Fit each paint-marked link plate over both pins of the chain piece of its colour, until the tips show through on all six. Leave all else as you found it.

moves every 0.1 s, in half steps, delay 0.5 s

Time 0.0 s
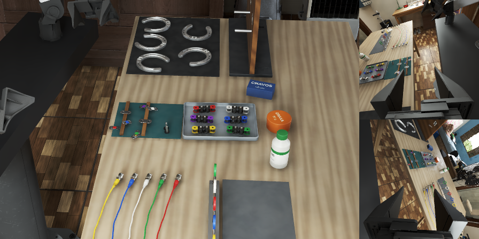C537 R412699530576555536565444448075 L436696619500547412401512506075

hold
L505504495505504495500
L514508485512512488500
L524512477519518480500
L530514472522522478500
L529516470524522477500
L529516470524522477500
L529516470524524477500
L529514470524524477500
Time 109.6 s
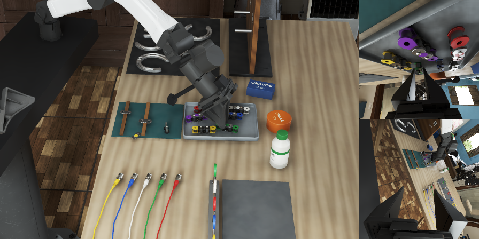C537 R412699530576555536565444448075 L531740563565571472536505593021

L455442488497540496500
L454458490497542496500
L450472491500542498500
L447478489500542500500
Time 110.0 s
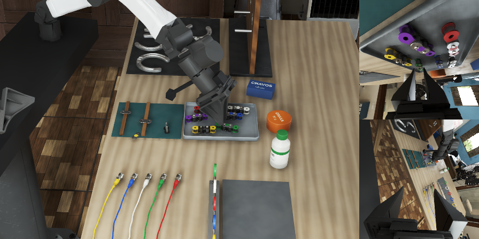C537 R412699530576555536565444448075 L529735563563571469541504591021

L449480489498542498500
L447480489498542498500
L447482489498542498500
L447484489498542498500
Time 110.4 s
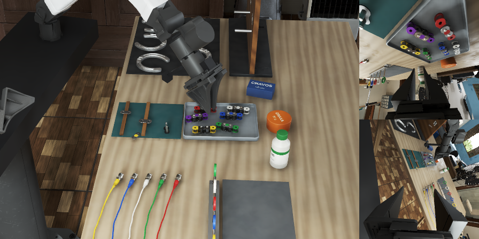C537 R412699530576555536565444448075 L520726561553570452564504577021

L448488493498542498500
L448492493500542498500
L446494493500544498500
L446496493500542498500
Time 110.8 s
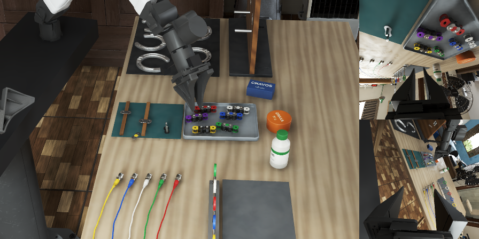C537 R413699530576555535565444448075 L510723559538570439582505556021

L446498495498542498500
L448500495498542498500
L450502495498542498500
L448506493498542498500
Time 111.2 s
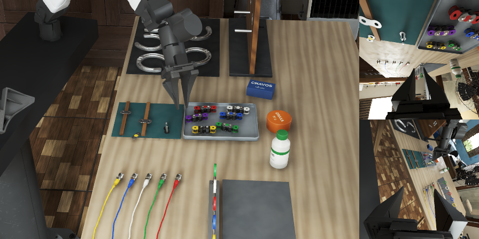C537 R412699530576555536565444448075 L500722558520569430595504531021

L450508491498542498500
L450516491500542500500
L450524493500542500500
L446534493500542500500
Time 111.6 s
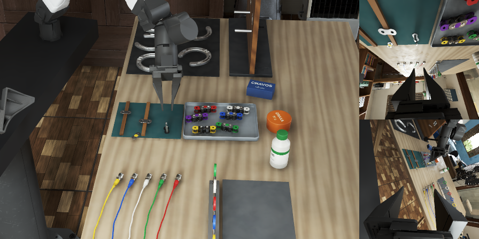C537 R412699530576555536565444448075 L490723557500568427600503503021

L444540494500542500500
L450546493498538500500
L462550495498530500500
L475546496500520500500
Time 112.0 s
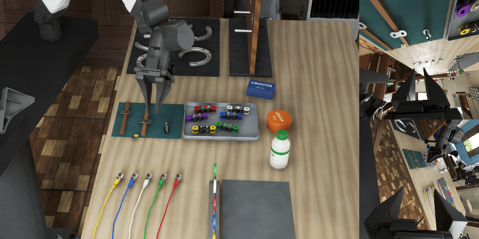C537 R412699530576555536565444448075 L481724555480568429597502475021

L485536497500510500500
L493522495
L495516497
L496512499
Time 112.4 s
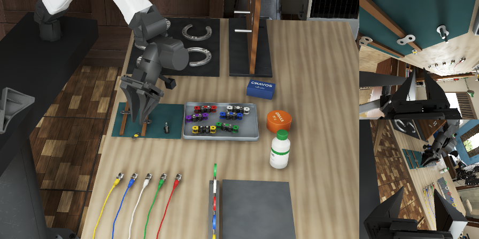C537 R412699530576555536565444448075 L471732554462568437587502450021

L496510501500502502500
hold
hold
L496504499
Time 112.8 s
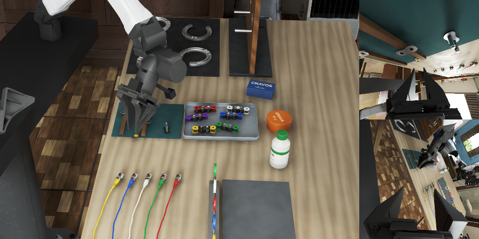C537 R412699530576555536565444448075 L469738554459568439584501445021

hold
hold
L500508502502500502500
L500512502
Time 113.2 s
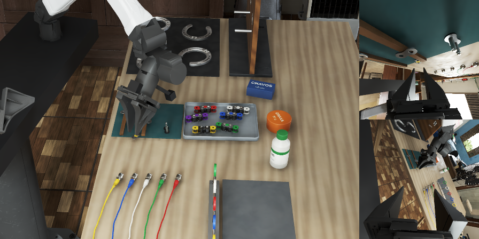C537 R412699530576555536565444448075 L469739554459568439583501445021

L498514500502500500500
L498514500
L501516504
L499516504
L496516503
L498514502
L498512500
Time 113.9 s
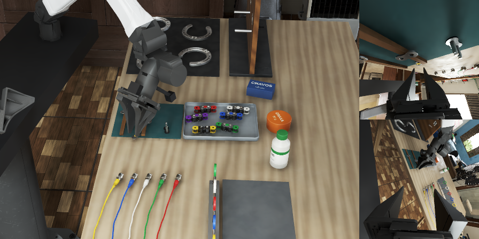C537 R412699530576555536565444448075 L469740554459568440583501445021

hold
hold
hold
hold
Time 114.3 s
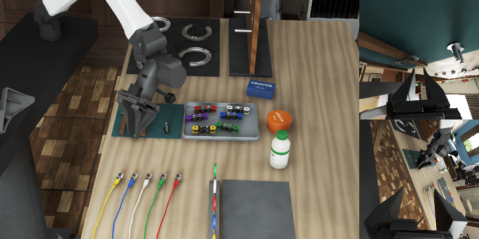C537 R412699530576555536565444448075 L469742554459568439583501445021

L500510502502500502500
hold
L500508500
hold
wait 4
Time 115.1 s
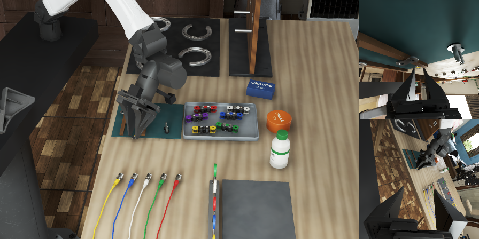C537 R412699530576555536565444448075 L469742554459568440583502445021

L500506500500500498500
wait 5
L502506502500500498490
hold
L500508500500500498496
hold
hold
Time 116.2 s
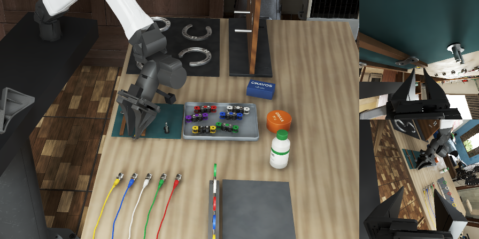C537 R412699530576555536565444448075 L469742554459568439583501445021

L500508502502500500500
hold
hold
L509488503502492500500
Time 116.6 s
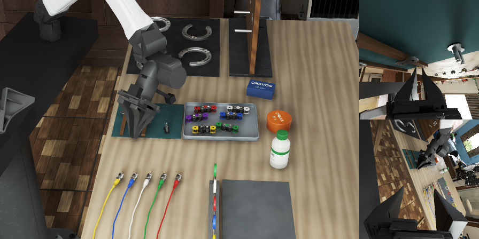C537 R412699530576555535565444448075 L469742554459568439584501445013

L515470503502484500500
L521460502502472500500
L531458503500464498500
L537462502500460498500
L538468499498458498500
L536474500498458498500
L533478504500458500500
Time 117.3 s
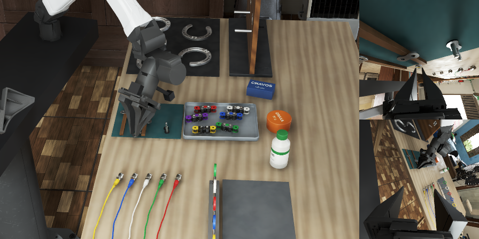C537 R412699530576555535565444448075 L470739554463568437587502451013

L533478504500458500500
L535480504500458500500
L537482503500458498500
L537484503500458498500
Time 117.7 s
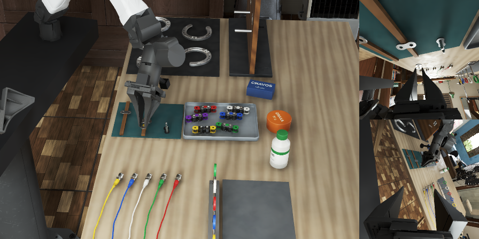C537 R412699530576555536565444448075 L477733554482568429597502476013

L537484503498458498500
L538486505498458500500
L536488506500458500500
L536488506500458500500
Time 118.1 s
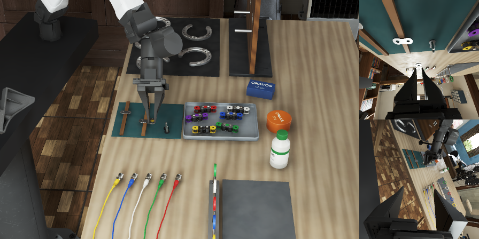C537 R412699530576555536565444448075 L483730555501569428600502504013

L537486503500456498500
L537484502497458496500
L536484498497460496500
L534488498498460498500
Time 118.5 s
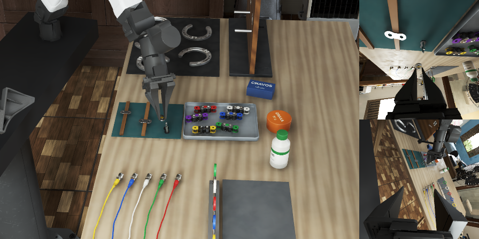C537 R412699530576555535565444448075 L489729556521569431595502531013

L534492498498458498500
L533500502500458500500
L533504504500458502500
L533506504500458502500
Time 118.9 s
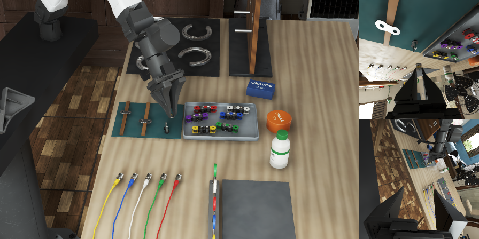C537 R412699530576555536565444448075 L496728558540570441582502558013

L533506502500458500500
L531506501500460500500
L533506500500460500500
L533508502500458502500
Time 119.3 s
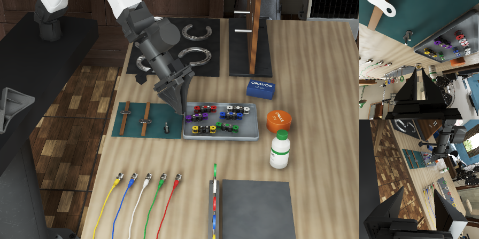C537 R412699530576555536565444448075 L503726558556569453563502578013

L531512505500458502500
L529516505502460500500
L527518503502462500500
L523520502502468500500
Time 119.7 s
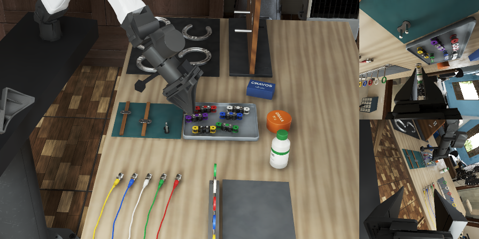C537 R412699530576555536565444448075 L509727559566569470538503592013

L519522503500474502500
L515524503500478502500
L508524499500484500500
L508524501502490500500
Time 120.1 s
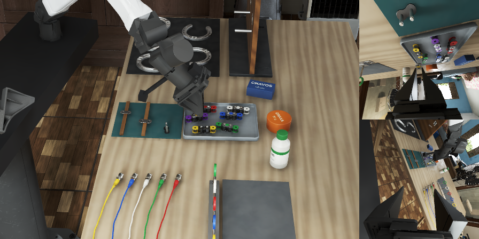C537 R412699530576555536565444448075 L515728560572569490512502599013

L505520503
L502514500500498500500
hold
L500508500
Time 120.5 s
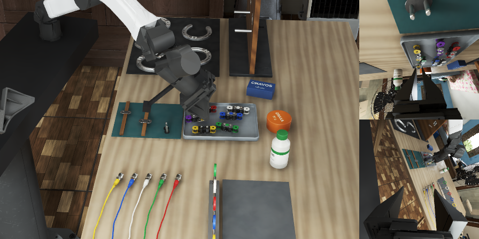C537 R412699530576555535565444448075 L519732560572569502495503600013

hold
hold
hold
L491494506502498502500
